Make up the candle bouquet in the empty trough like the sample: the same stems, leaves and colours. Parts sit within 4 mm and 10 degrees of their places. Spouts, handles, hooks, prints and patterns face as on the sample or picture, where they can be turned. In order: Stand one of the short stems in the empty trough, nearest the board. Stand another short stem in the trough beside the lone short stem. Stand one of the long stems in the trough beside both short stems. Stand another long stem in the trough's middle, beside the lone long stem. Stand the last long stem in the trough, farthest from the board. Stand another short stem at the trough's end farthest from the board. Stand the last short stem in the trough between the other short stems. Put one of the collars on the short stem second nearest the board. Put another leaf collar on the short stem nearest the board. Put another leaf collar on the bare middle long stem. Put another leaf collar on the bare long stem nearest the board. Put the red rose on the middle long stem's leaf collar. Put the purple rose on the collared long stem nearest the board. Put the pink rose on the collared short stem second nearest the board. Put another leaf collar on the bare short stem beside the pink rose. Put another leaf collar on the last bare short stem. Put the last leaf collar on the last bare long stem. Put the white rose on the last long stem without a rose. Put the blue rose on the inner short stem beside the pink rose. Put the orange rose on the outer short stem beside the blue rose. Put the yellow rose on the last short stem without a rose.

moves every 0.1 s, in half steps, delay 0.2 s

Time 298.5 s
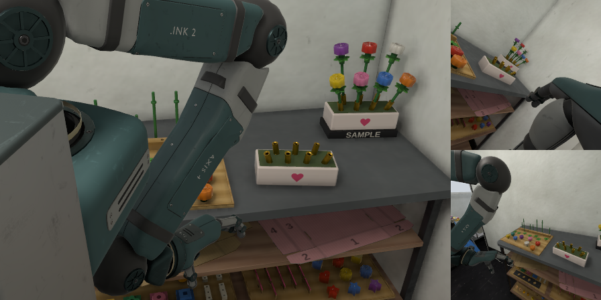C531 R499644394531588536563453561096t515488623i521606624m504606625e510548400

hold
B501500505
B505500516
B509500533
B514501549
R498500502 B517501562
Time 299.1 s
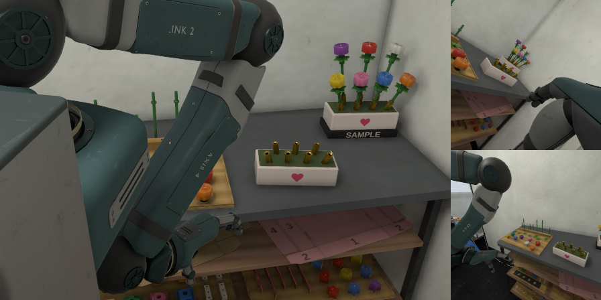C531 R496644398529588537561453564096t515488623i521606624m504606625e507548405

B520501569
B521501573
B521501573
B519501569
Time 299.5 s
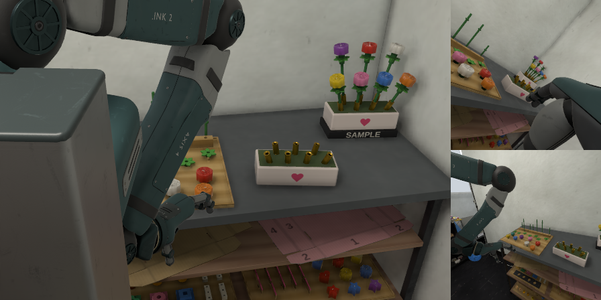C531 R482644413522588542547453574096t515488623i521606624m504606625e492548422

B517501560
B514501548
B509500532
B504500515
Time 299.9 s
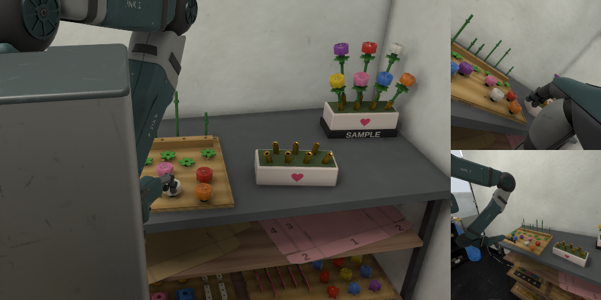C531 R467644425514588545533453582096t515488623i521606624m504606625e475548435

R502500498
hold
hold
hold
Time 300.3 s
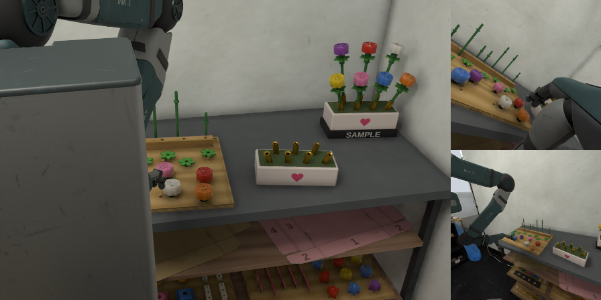C531 R464644426513588546531453582096t515488623i521606624m504606625e472548437

hold
hold
hold
Ri501500500
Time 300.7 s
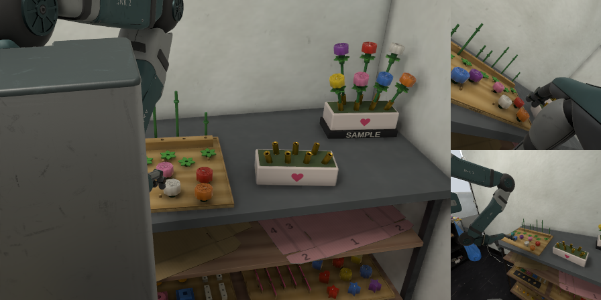C531 R464644426513588546531453582096t515488623i521606624m504606625e472548436

Rm501500500
Ri502500500m502500500
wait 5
R503494518498500500500t500509501i500488501m500491500
R509488539494498501500t500511501i500485501m500488500
R514480567490496502500t500514501i501487500m500488500
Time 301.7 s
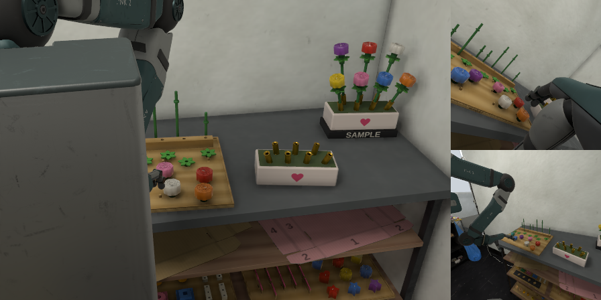C531 R465644427513588545531453583096t515490624i523602625m506604625e472547437

R520474586488496502500t500512500i501489500m500488500
R522468598488496502500t500512500i500488500m500488500
R523468602486496503500t500512500i500488500m501488500
R523468602486496503500t500511500i500488500m501488500
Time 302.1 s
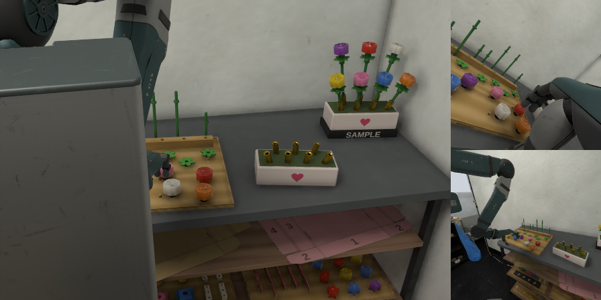C531 R468639443510592539530460587063t515507624i524584626m506587625e471526439

R523468602486496503500t500510500i500488500m500488500
R523468602486496503500t500510500i500495500m500488500
R522468600486498503500t500510500i500494500m500495500
R522468598486498503500t500503500m500495500
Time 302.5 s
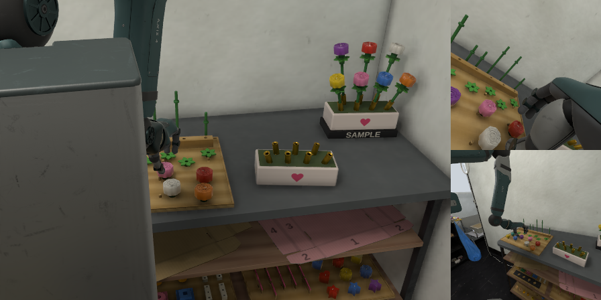C531 R473633464508595530528469591036t515520625i524570626m506572626e469505436

R519470592488498502500t500504500
R516476574490498502500t500502499m500497499
R512484553492498501500t500503499i500499499
R507492527t500501500i500500499m500499500
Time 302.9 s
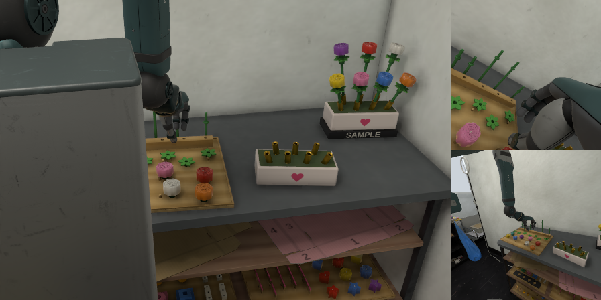C531 R477627482506597522527478594026t515526624i524566626m506567625e467495433

Ri500501500
hold
hold
R498498521500498500500
R498494545496496501500
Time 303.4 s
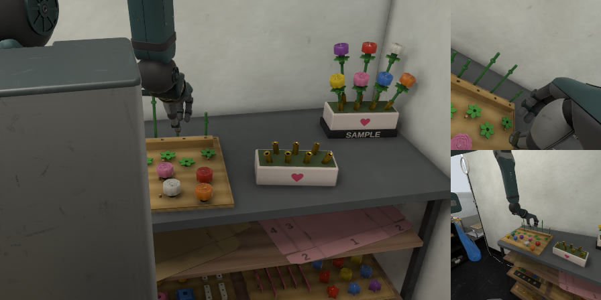C531 R478626486506598520527479594025t515527624i524567625m507566625e467494432

R506496576492496501500
R518502598488498502500
R530508608487500504500
R536512609485502505500
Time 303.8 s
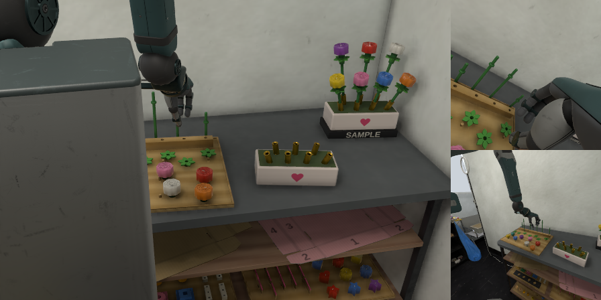C531 R479626497505599516525483595025t515527624i524567625m507566625e466496434

R538516607487502504500
R538522605487502504500
R535530591488502502500
R529534572492502501500
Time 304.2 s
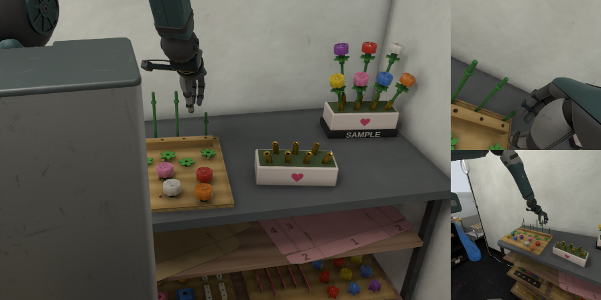C531 R486629519501600505526495596025t515527624i524567625m507566625e468510438

R518532541
R509526517
R503516504
R500506500500500500500
